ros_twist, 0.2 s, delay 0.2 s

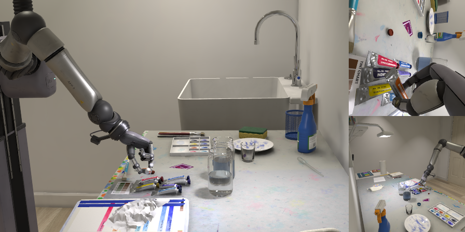R 523 -357 820, 30 -44 -85, 75 65 -8, 10, tips 13 23 104, 13 54 105, 6 36 56, -8 35 50. Camera 779 -1536 1265, -14 96 -24, 99 13 -4

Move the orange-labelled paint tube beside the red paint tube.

twist: {linear: {x: 0.050, y: 0.086, z: -0.014}, angular: {x: -0.30, y: -0.15, z: -1.09}}
gripper: {position: 0.000}
thumb: {thumb_x: -0.003, thumb_y: 0.005, thumb_z: -0.005}
index: {index_x: 0.001, index_y: -0.005, index_z: -0.002}
middle: {middle_x: 0.000, middle_y: 0.001, middle_z: -0.007}
ring: {ring_x: 0.000, ring_y: 0.004, ring_z: -0.006}
